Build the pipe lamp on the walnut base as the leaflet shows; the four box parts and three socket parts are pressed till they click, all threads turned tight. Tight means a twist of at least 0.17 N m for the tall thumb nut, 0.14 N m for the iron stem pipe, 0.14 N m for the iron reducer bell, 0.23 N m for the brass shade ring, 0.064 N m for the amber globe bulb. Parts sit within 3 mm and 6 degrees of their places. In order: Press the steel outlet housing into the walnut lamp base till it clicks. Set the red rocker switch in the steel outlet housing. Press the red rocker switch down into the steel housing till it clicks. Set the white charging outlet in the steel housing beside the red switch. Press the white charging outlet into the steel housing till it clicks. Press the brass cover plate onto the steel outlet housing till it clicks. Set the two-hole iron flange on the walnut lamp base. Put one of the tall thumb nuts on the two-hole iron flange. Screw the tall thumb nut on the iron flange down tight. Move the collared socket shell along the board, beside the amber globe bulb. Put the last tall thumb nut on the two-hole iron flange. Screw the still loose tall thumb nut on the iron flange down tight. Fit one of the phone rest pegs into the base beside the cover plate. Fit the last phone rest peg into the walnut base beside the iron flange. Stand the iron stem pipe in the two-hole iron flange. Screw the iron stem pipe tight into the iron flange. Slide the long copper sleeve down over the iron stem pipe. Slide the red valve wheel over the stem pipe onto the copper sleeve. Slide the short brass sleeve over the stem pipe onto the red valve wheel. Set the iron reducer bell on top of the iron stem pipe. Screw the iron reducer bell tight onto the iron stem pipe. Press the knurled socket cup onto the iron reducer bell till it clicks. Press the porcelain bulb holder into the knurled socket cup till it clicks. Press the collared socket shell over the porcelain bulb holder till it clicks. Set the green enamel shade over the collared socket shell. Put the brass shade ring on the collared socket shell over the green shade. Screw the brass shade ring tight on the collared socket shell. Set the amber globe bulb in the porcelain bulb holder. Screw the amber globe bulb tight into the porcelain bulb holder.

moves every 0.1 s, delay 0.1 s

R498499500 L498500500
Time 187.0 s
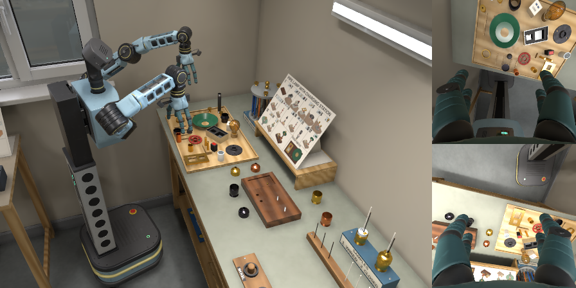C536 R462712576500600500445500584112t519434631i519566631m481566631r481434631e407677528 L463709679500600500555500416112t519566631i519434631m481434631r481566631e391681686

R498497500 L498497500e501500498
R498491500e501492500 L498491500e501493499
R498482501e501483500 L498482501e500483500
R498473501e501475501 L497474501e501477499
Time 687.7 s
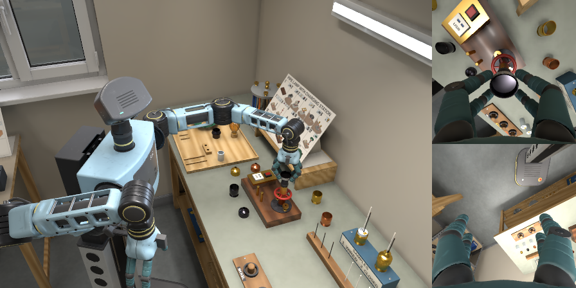C536 R462687380500600500519500598112t519434631i519566631m481566631r481434631e388653382 L572739524501600501596500472034t521525629i519475630m481475630r481526630e508692566

L488472516500497500500
L476479533500495500500t499501500i500499500m500499500
L465490548500493501500t499503501i500498501m500497501r500501501
L457505560499491501500t498503501i500497501r500502501
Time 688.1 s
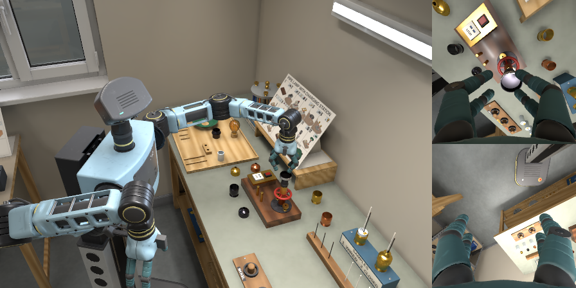C536 R462687379500600500519500598112t519434631i519566631m481566631r481434631e388653382 L567731530501600501597499475035t520525629i519474630m481475630r481527630e506689571

L453517565499490501500t499503501m500497501
L452527566499489501500t499502501
L452532565500488501500m500498501
L453535564500488501500r500501500
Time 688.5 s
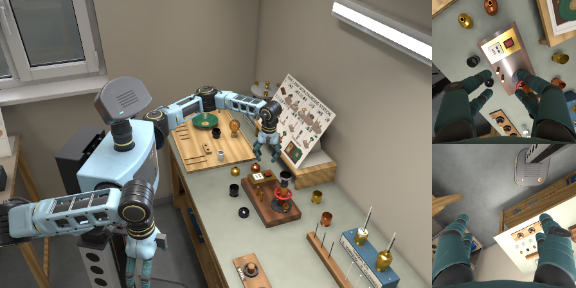C536 R462687380500600500519500598112t519434631i519566631m481566631r481434631e388653382 L552737551501600500599499487041t519529631i519472631m481472631r481528631e492692591

L453535564500488501500i500499500
L453536564500488501500
L453535563500488501500
L453535563500488501500
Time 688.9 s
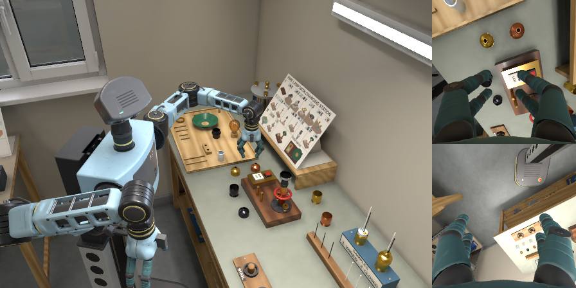C536 R462687380500600500519500598112t519434631i519566631m481566631r481434631e388653382 L535750574501600500600499502042t519529631i519471631m481471631r481529631e466695608

L454534562500488501500
L456532559500489501500e446497509
L458530555501490501500e453497505
L463527549501492500500e460499503
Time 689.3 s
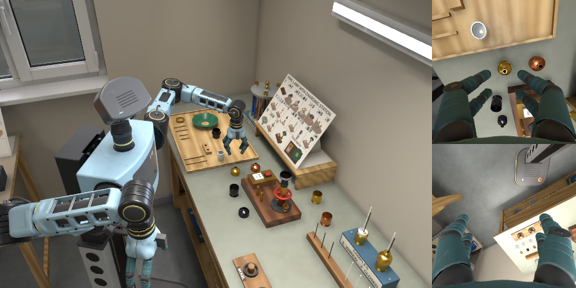C536 R462687380500600500520500598112t519434631i519566631m481566631r481434631e388653382 L523760592500600499599500514042t519529631i519471631m481471631r481529631e451693611

L468524544501493500500
L473520536500494500500
L477518530500495500500
L484516520
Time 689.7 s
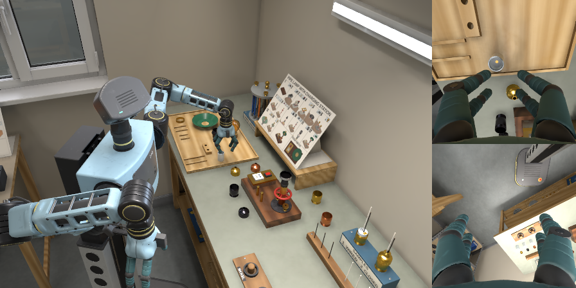C536 R462687380500600500519500598112t519434631i519566631m481566631r481434631e388653382 L512768606500600499598500522042t519529631i519471631m481471631r481529631e439693612

L490514512
L495510505
hold
hold
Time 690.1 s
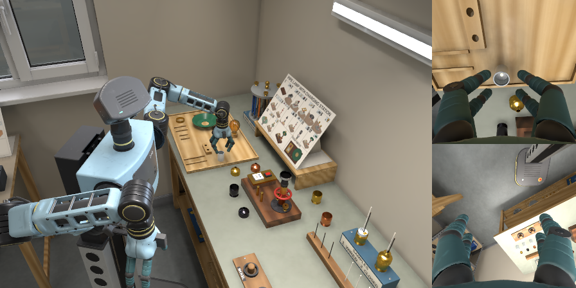C536 R462687380500600500519500598112t519434631i519566631m481566631r481434631e388653382 L509773611500600499597500524042t519529631i519471631m481471631r481529631e437692611

hold
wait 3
L500499498
hold
hold
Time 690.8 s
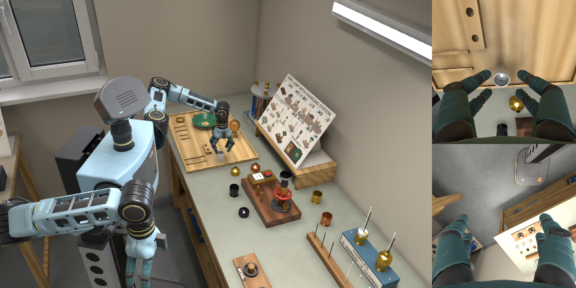C536 R462687380500600500519500598112t519434631i519566631m481566631r481434631e388653382 L509773611500600500597500524042t519529631i519471631m481471631r481529631e437692611

hold
L500500500
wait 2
L497507499t500497500i500504500m500505499r500496500
L495515498t500487497i500519495m500520494r500481495
L495521498t500497500i500505500m500506499r500495500
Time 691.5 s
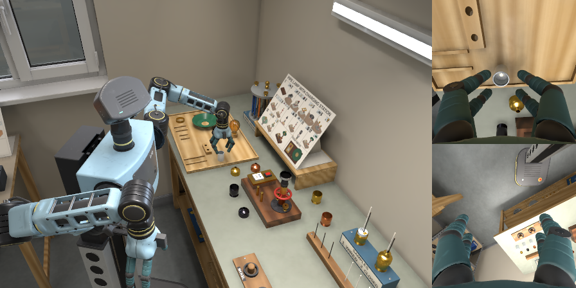C536 R462687380500600500519500598112t519434631i519566631m481566631r481434631e388653382 L509774610500600500597500524039t519528631i519473631m481473631r481527631e437692611

L496521498t500486496i500521493m500521493r500479493
L498516499t500503501i500494502m500493502r500506502
L499510499501500500500
Lt500508503i500488504m500487504r500512504
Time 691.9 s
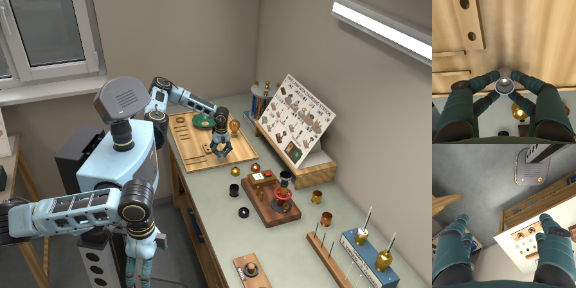C536 R462687380500600500519500598112t519434631i519566631m481566631r481434631e388653382 L508780610500600500597500524019t519519629i519484629m481484628r481516629e439692612

Lt500504501i500493502m500493502r500507502
L500500500500500500500t500501501i500497501m500498501r500503501
hold
Lr500499500
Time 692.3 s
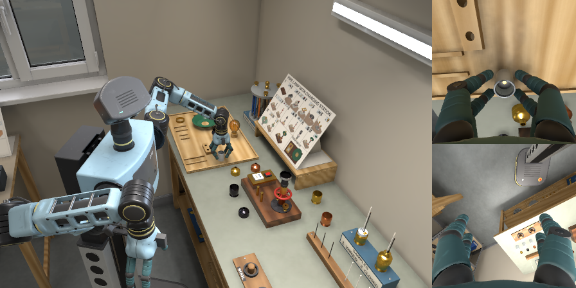C536 R462687380500600500519500598112t519434631i519566631m481566631r481434631e388653382 L508781610500600500597500524033t519525632i519475631m481475631r481525632e439692612

hold
Lt500487500i500513500m500512500r500487500
hold
Lt500491500i500512500m500512500r500488500
Lt500496498i500507498m500507498r500493498
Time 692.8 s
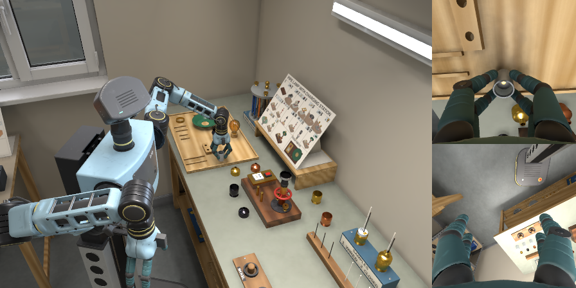C536 R462687380500600500519500598112t519434631i519566631m481566631r481434631e388653382 L508781610500600500597500524013t519514632i519485632m481484632r481514632e440692612

Lt500491495i500513493m500513493r500487493
Lt500486492i500520489m500520489r500480489
Lt500489494i500517491m500517491r500483491
Lt499492497i500512494m500513494r500487494
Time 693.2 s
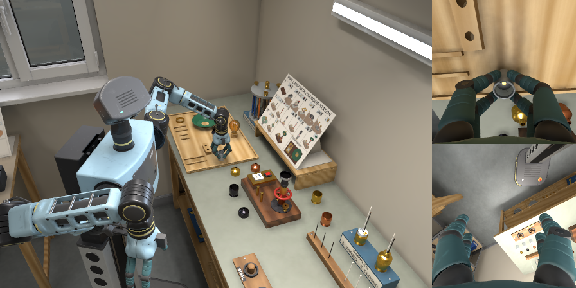C536 R462687380500600500519500598112t519434631i519566631m481566631r481434631e388653382 L508781610500600500597500524007t519511629i519488630m481488630r481512630e440692612

hold
hold
L499494499
L499487499
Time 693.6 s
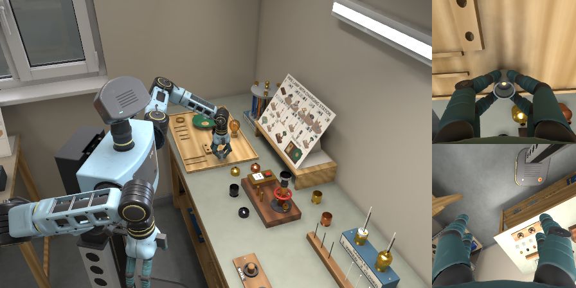C536 R462687380500600500519500598112t519434631i519566631m481566631r481434631e388653382 L508781610500600500597500524007t519512630i519488629m481488630r481512630e439692612

L502479495
L508474487
L517471474i500513494m500514494r500486493
L527469462t499490496i500515493m500516493r500483492
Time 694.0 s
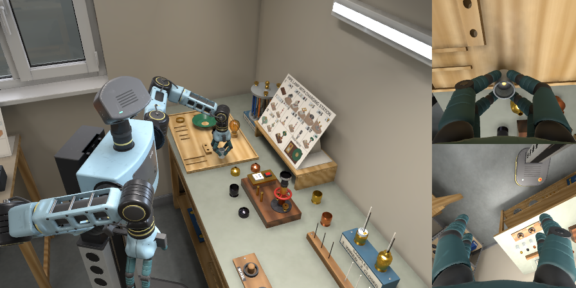C536 R462687380500600500519500598112t519434631i519566631m481566631r481434631e388653382 L509775608500600500597500524007t519512630i519488629m481488630r481512630e438692611

L534467452t499489495i500518491m500518491r500481490
L539465445t499488495i500519491m500519491r500480490
L541464442
L542463441
